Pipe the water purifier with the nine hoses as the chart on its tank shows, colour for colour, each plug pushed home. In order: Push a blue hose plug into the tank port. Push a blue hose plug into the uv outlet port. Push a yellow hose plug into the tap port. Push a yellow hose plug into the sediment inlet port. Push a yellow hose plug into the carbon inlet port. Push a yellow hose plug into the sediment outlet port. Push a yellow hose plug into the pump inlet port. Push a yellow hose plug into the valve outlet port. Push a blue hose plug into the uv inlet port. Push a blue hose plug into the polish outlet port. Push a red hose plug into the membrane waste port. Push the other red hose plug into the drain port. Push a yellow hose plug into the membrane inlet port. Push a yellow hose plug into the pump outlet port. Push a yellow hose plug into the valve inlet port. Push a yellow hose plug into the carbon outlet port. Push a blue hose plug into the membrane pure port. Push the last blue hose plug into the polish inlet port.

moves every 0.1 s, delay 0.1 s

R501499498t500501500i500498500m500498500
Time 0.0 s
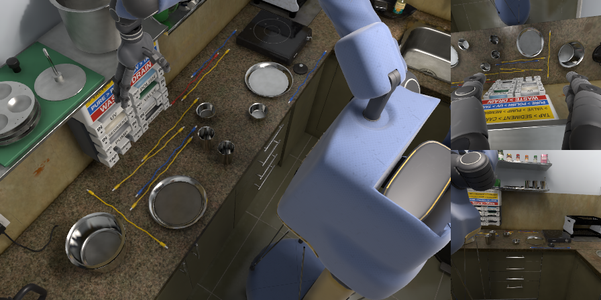C557 R436719452500600500433499425152t500408677i515590678m485590678e542621493

Rt500496497i500496500m500496500
Rt500502500i500478506m500478506
Rt500504501i500474506m500474506
R500499498t500507502i500474505m500474505
Rt500506501i500474502m500474502
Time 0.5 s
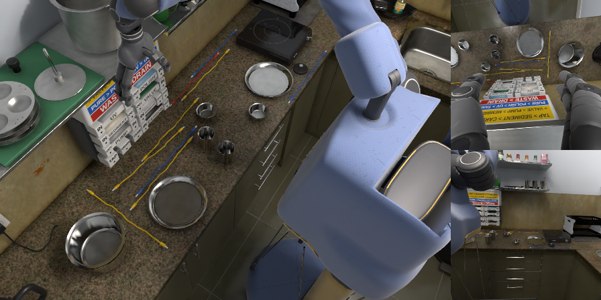C557 R436719452500600499433499425134t500411677i515568684m485568684e541621493

Rt500506501i500479500m500474500
Rt500507501i500483499m500474499
Rt500509501i500488498m500475497
Rt500510501i500491497m500475495
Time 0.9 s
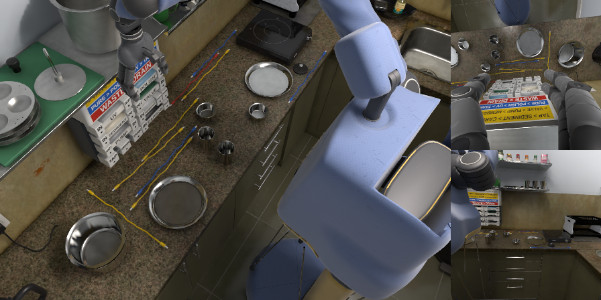C557 R436719452500600499433499425097t500419678i515542684m485536684e541621493

Rt500512500i500492497m500476493
Rt500513500i500493497m500477492
Rt500513498i500493496m500478490
Rt500512498m500478489
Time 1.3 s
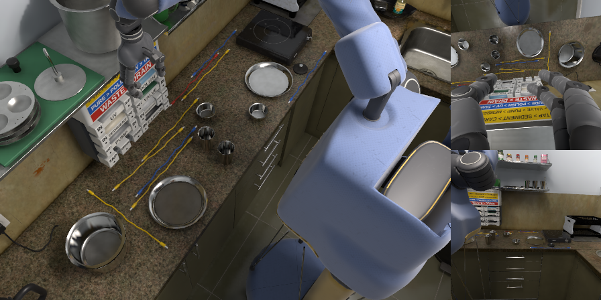C557 R436719452500600499433499425062t500434679i515532680m485506676e541621493

Rm500480487
Rm500484488
R501498497m500490490
Rm500493491
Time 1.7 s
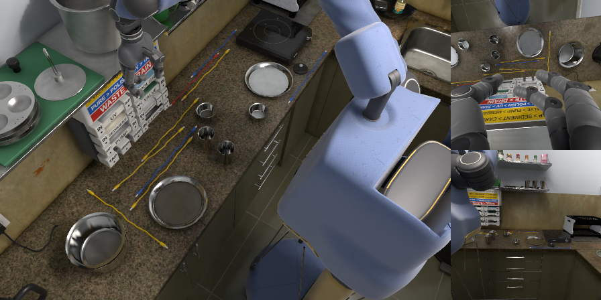C557 R436719452500600499433499425039t500444677i515528678m485483661e541620493

R501499497m500496492
Rm500497492
Rm500497493
Rt500514500m500498492
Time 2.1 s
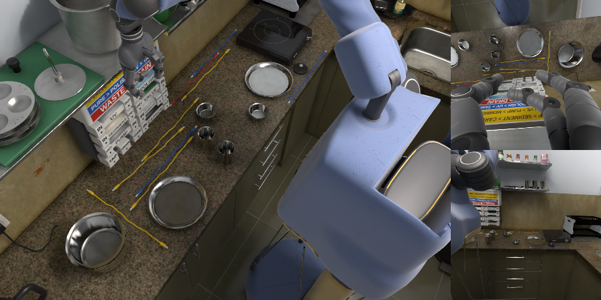C557 R436719451500600499433499425036t500444677i515528678m485477650e542620493

Rt500523501m500498492
Rt500522501m500498492
Rt500521500m500499493
Rt500522495m500499492
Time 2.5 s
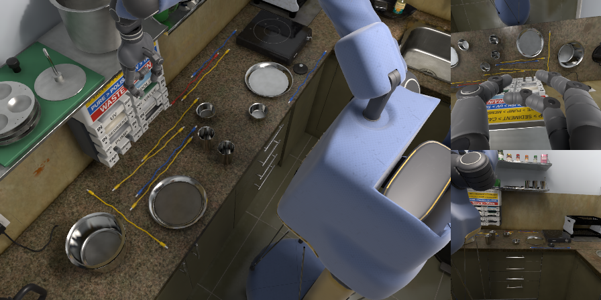C557 R436719451500600499433499425012t500467678i515528678m485474640e542620493

Rt500518494m500499492
Rt500511495m500500492
Rt500507496m500500492
Rm500500492
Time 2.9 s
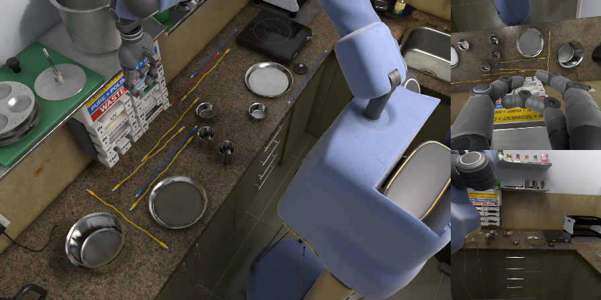C557 R436719451500600499433499425000t500486672i515528678m485474631e542620493

Rt500503498m500500492
Rm500500492
hold
hold
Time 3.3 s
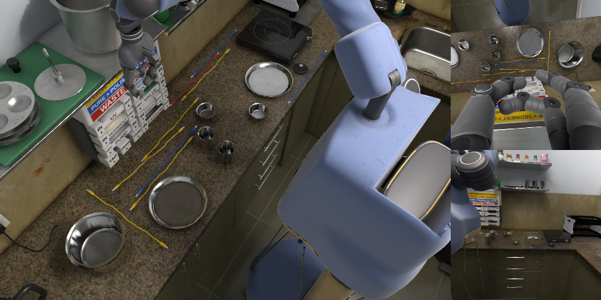C557 R436719451500600499433499425000t500490670i515528678m485474621e542620493

R504501502501501500500
R509505506501502500500
R516510514501504500500
R523515521501506500500
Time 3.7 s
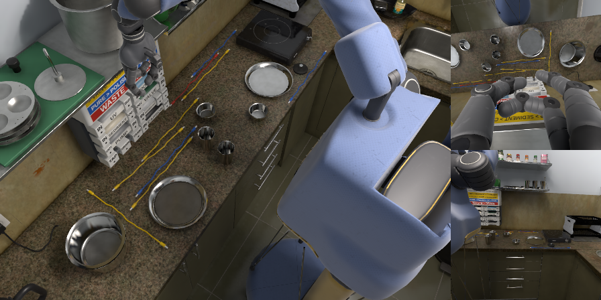C557 R438721453500600500432500427000t500490670i515528678m485474619e543621497

R532519530502509500500e519506536
R538523536503510500500e524506540
R542526539503511501500e526509543
R542528539503511501500e527511543
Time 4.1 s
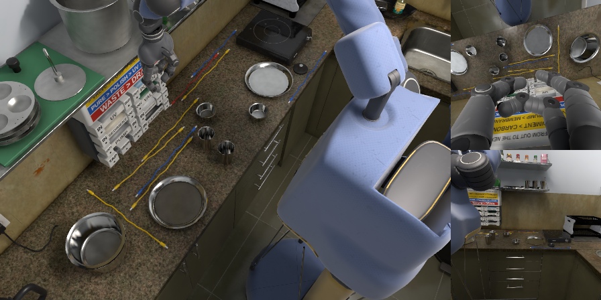C557 R452730467499600503423502436000t500490670i515528678m485474619e554624514

R542528539503511500500e527512540
R542527539503511500500e528512537
R541527538503512500500e529513536
R542528539503512500500e530515535
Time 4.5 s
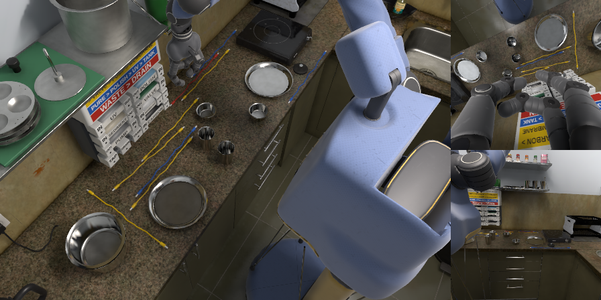C557 R469742485498600507414502450000t500490670i515528678m485474619e567628531

R541527539503511500500e530515533
R542527540503511501500e532516532
R541527538503511501500e533516531
R541527538503511501500e533518529
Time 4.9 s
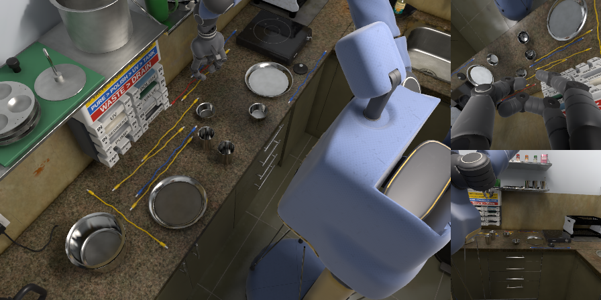C557 R487754502498599511406502465000t500490670i515528678m485474619e581635544

R540527538504511501500e533518528
R538525536503511501500e532518526
R534522530503509501500e529517522
R527517524502507501500e525515517
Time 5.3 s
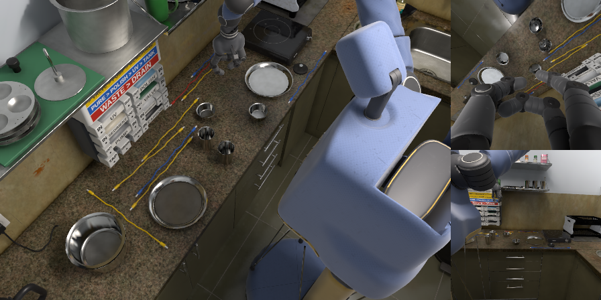C557 R503766519498599515402501480000t500490670i515528678m485474619e595642555

R519512516502505500500
R511506509502503500500
R505502503
hold
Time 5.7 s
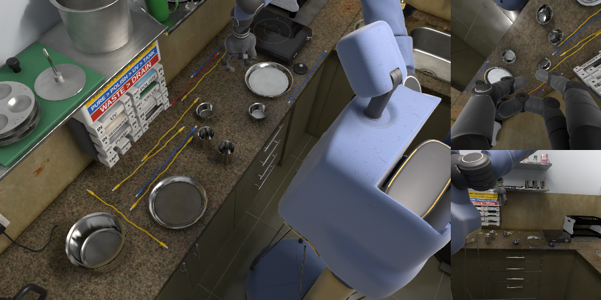C557 R511771526498598517401501486000t500490670i515528678m485474619e600644558

hold
hold
hold
R504502502500501500500
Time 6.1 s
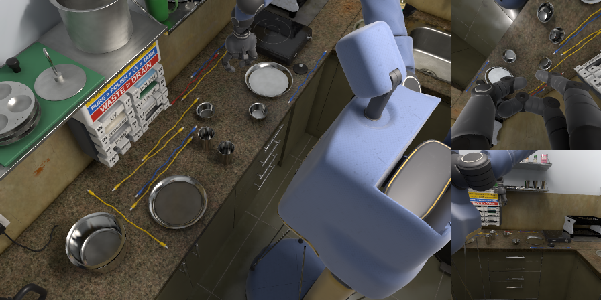C557 R511771526499598518401501486000t500490670i515528678m485474619e600644558

R509505507500503501500
R517510515501505501500
R524515522502506501500e524514514
R531521529502508502500e532519516
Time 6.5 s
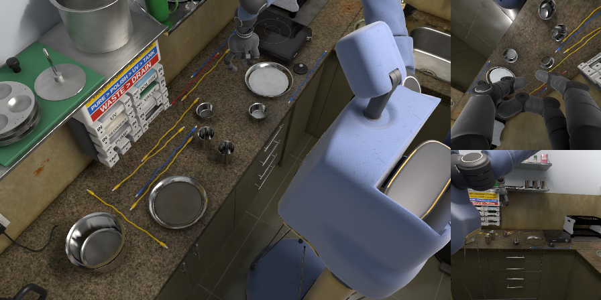C557 R516774531499598518400500491000t500490670i515528678m485474619e607648562

R536524533503510502500e539524519
R540526536503510502500e543529519
R540527537503510502500e545529517
R540527538503511503500e547531515
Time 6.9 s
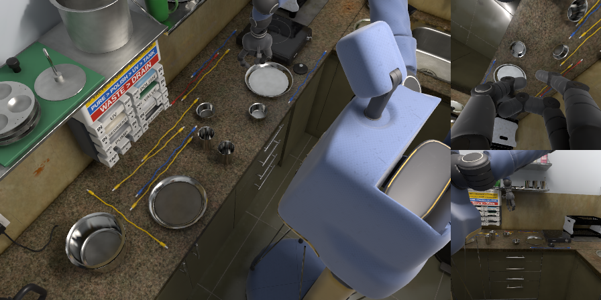C557 R531785546498598521400497505000t500490670i515528678m485474619e624659569

R540527537504511503500e548533514
R540527538504511503500e549534511
R540527538504511503500e550535508
R540527538503510503500e552537505
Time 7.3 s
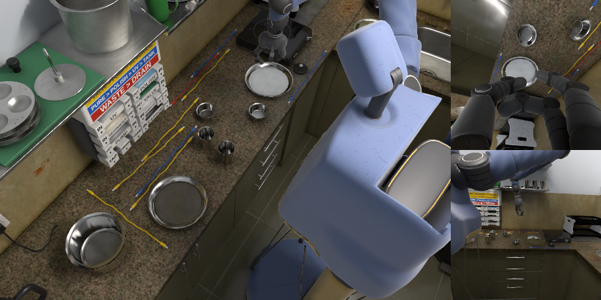C557 R548797563498597525403492521000t500490670i515528678m485474619e644672573

R541527538503510503500e552537502
R540527538504511503500
R540527539504511503500
R540528538504510503500e551541494
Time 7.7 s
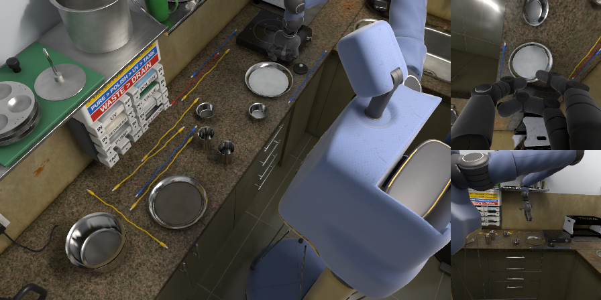C557 R565809580498596529407487535000t500490670i515528678m485474619e666687573

R540528538503510503500e550539491
R539527538503510504500e548539488
R540528539504511504500e547540486
R540528539504511504500e544540484
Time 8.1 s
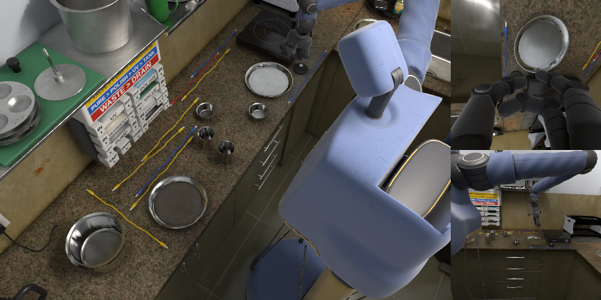C557 R581822597497594533414481548000t500490670i515528678m485474619e686703569

R539527538504510504500e540537483
R538527538504510504500
R539528539504510504500
R539528539503510504500
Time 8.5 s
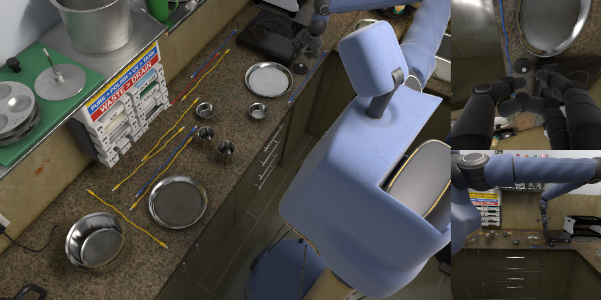C557 R598834613498593537424475559000t500490670i515528678m485474619e701717562

R539528539503510505500
R538528538504509505500
R539529539504509505500
R537528539504509505500
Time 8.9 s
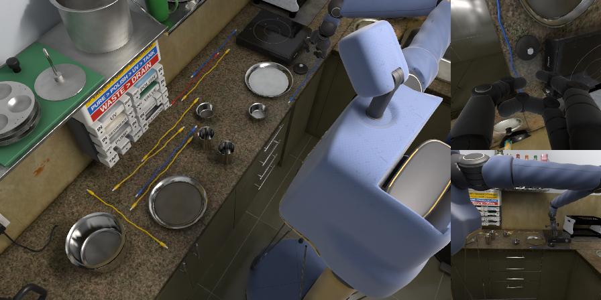C557 R615848630497592540435468569000t500490670i515528678m485474619e710727555

R536528537504509505500
R533527534504508504500
R528523529503507504500
R522519524502505503500
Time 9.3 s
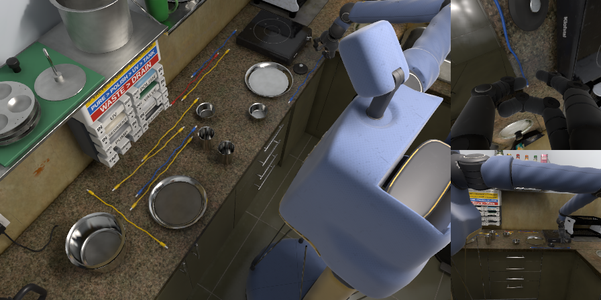C557 R630861645498590544446462575000t500490670i515528678m485474619e712728554

R516515518502504503500
R510511512
R505507505502501501500
R501502502
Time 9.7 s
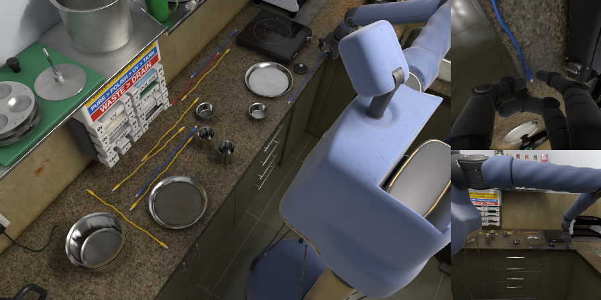C557 R636868653497589545451459577000t500490670i515528678m485474619e710728555

hold
R500498499500500500500
R500498498
R500498499
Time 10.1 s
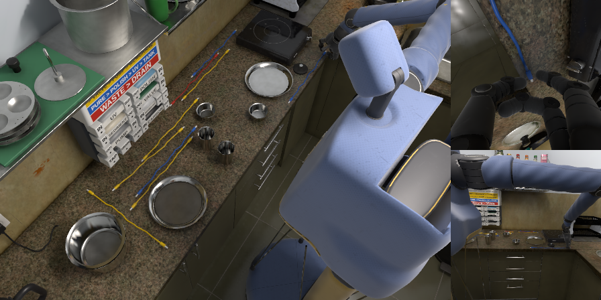C557 R637868653497589546451459577000t500490670i515528678m485474619e709728556

R500500501
R500502504e490498506
R500506507500501500500e486499509
R501510507e484500511
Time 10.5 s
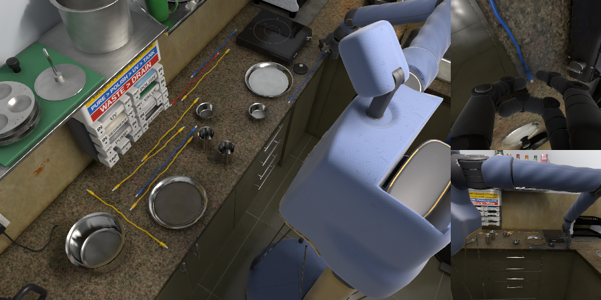C557 R637870655497589546451459577000t500490670i515528678m485474619e707727558

R500510505e485500510
R501508503e488501507
R501505501e491501506
R501503500e493502504
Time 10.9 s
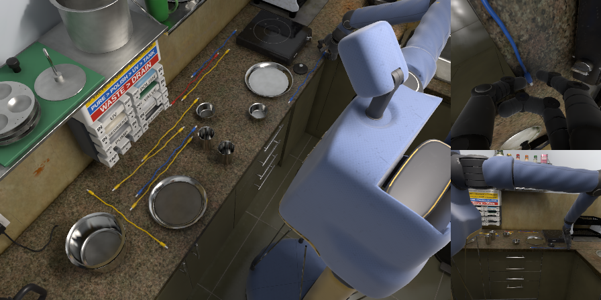C557 R637875657497589546452459577000t500490669i515528678m485474619e703728560

Rt500500498
R501500499t500500497
Rt500497497
Rt500497497
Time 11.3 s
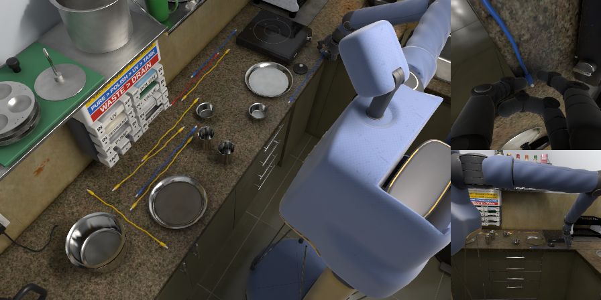C557 R637875657497589546452459577000t500491666i515528678m485474619e703728560

Rt500500499
Rt500501502
R500497498t500501504
R500497498
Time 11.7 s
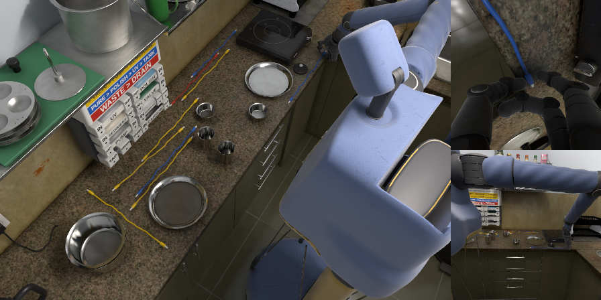C557 R637875657497589546452459577000t500490666i515528678m485474619e703728560

R500497499t500501502
Rt500502499
R500498499t500504496
Rt500501498
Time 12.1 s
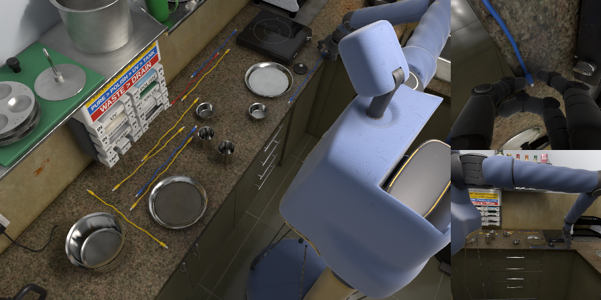C557 R637875657497589546452459577000t500492667i515528678m485474619e703728560

R500498498t500498502
hold
R500499499
Rt500499501
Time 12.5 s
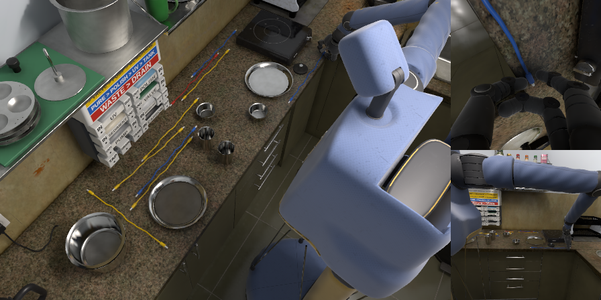C557 R637875657497589546452459577000t500492668i515528678m485474619e703728560

Rt500500499
Rt500500497
Rt500498497
Rt500500498
Rt500500502
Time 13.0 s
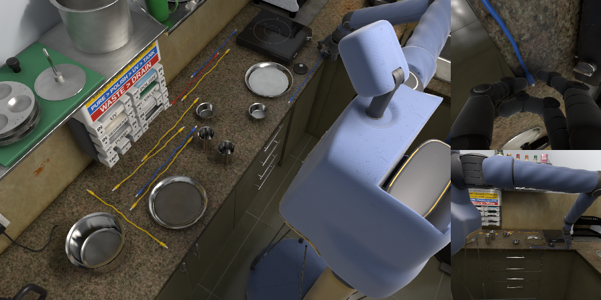C557 R637875657497589546452459577000t500491665i515528678m485474619e703728560

R500498498t500500504
hold
R500499498e497503501
Rt500500499
Rt500500497
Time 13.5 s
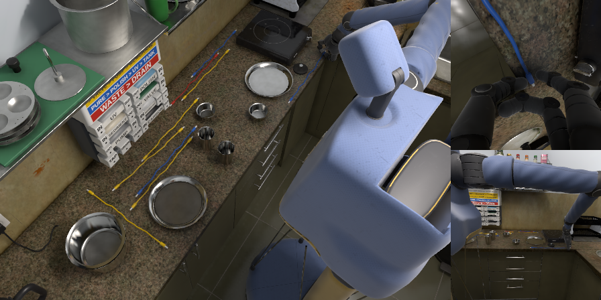C557 R637875657497589546452459577000t500493667i515528678m485474619e704729560

Rt500497497
Rt500498497
Rt500499502
Rt500500504i500501501
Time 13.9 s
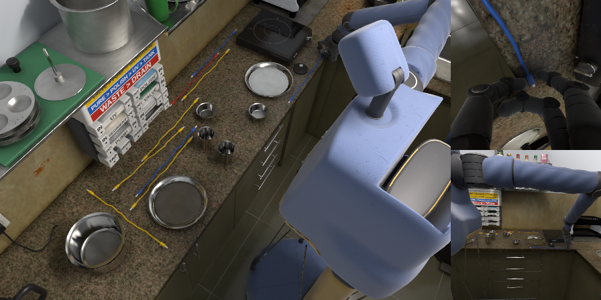C557 R637876657497589546452459577000t500491664i515528678m485474619e703729560

R500499499t500500504
Rt500501502
Rt500501501
Rt500501499
